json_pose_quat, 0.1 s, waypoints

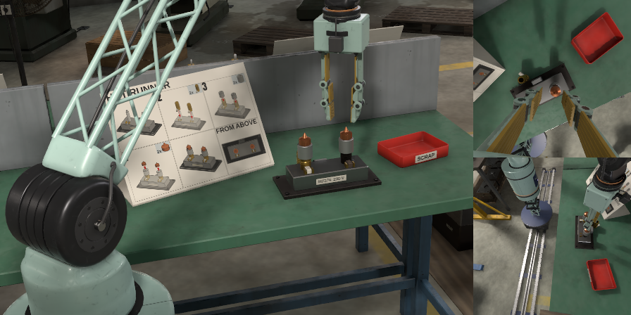R 593 -668 1044, 0 0 -100, -59 -81 0, 50. Camera -969 -83 1691, 89 -17 -42, -22 -97 -7
{"arm": {"position": [0.593, -0.668, 1.044], "rotation": [0.002, 0.951, -0.309, -0.001], "gripper": 0.050}}

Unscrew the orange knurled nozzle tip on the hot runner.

{"arm": {"position": [0.589, -0.670, 1.038], "rotation": [-0.001, 0.952, -0.305, 0.002], "gripper": 0.044}}
